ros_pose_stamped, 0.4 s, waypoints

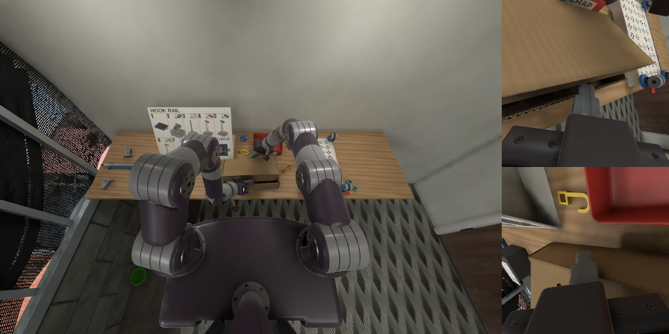R 557 -7 73, -1 58 -81, 1 -81 -58, 0. L 385 1 96, 51 -63 -59, -39 -78 50, 0. Base. Head 0 60. Camera 10 0 908, 50 0 -87, 0 -100 0
right_pose: {position: {x: 0.5568, y: -0.0070, z: 0.0727}, orientation: {x: -0.952, y: -0.005, z: 0.001, w: 0.305}}
right_gripper: {position: 0.0000}
left_pose: {position: {x: 0.3852, y: 0.0006, z: 0.0963}, orientation: {x: 0.885, y: -0.101, z: 0.322, w: 0.319}}
left_gripper: {position: 0.0000}
base: {forward: 0.0000, left: 0.0000, turn_left: 0.000}
head: {pan: 0.001, tilt: 1.048}

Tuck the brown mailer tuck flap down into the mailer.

right_pose: {position: {x: 0.5538, y: -0.0064, z: 0.0709}, orientation: {x: -0.952, y: -0.006, z: 0.005, w: 0.305}}
right_gripper: {position: 0.0001}
left_pose: {position: {x: 0.3700, y: 0.0005, z: 0.0746}, orientation: {x: 0.886, y: -0.099, z: 0.324, w: 0.316}}
